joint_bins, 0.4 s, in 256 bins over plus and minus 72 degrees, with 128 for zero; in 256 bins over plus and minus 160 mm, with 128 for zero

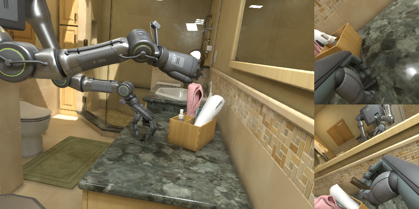R joints 45 -6 67 32 -46 42, 844 88 384, 16 88 -44, 98 -18 -1, 12, tips 19 40 148, 29 70 149, 8 70 149, -12 51 66, -26 50 60. L joints 15 11 76 8 -55 2, 659 325 35, -3 3 -100, -100 0 3, 44, tips 18 -25 148, 28 -86 149, 8 -87 149, -11 -48 78, -25 -47 70. Torso joints 847. Camera 831 -727 453, -11 97 -23, 99 13 10

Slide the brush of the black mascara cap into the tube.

128 128 128 128 128 128 0 129 128 127 127 127 127 128 128 128 128 128 128 128 128 128 128 128 128 128 128 128 99 128 128 128 128 128 128 128 128 128 128 128 128 128 128 128 128
